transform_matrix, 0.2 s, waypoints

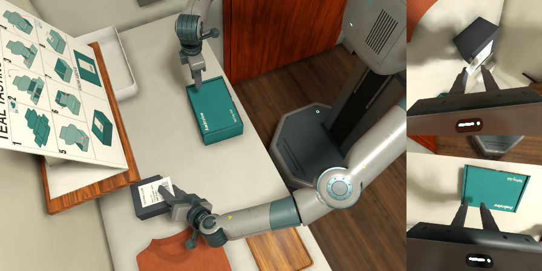R 632 -197 965, 0 0 -100, 6 100 0, 36. L 869 132 891, 35 -80 -50, 76 -7 64, 40. Base. Camera 805 488 1887, -11 -45 -89, -93 36 -7
right matrix: -0.998 0.058 0.001 0.632 0.058 0.998 -0.003 -0.197 -0.001 -0.003 -1.000 0.965; gripper: 0.036
left matrix: 0.544 0.764 0.348 0.869 0.602 -0.067 -0.795 0.132 -0.584 0.642 -0.496 0.891; gripper: 0.040
base: 0.000 0.000 0.000

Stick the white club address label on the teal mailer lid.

right matrix: -0.998 0.058 0.001 0.631 0.058 0.998 -0.004 -0.197 -0.001 -0.004 -1.000 0.966
left matrix: 0.543 0.763 0.351 0.870 0.605 -0.065 -0.794 0.133 -0.583 0.643 -0.497 0.900
